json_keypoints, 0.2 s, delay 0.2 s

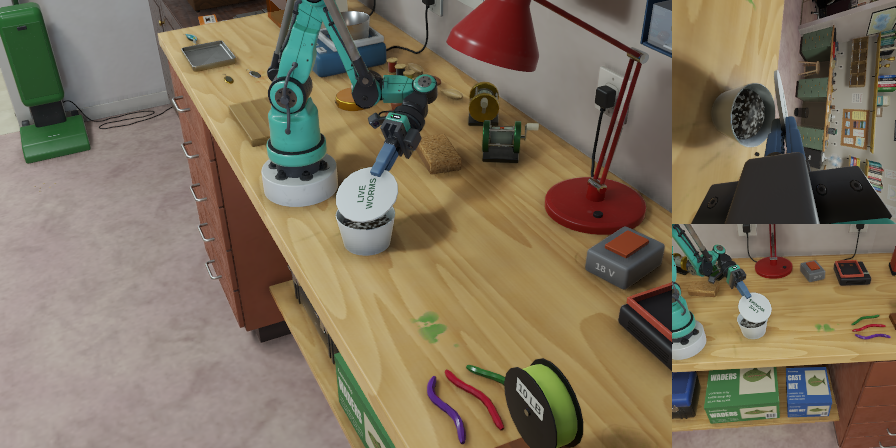R 172 -151 1004, -39 -80 -46, -20 -41 89, 3. Camera 303 -1251 1632, -16 82 -55, 99 14 -7
{"arm": {"points": [218.2, -55.4, 1059.8, 174.1, -146.4, 994.2, 169.4, -156.0, 1014.6]}}

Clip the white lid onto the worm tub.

{"arm": {"points": [216.3, -50.5, 1058.8, 169.8, -139.9, 992.5, 164.8, -149.8, 1013.6]}}
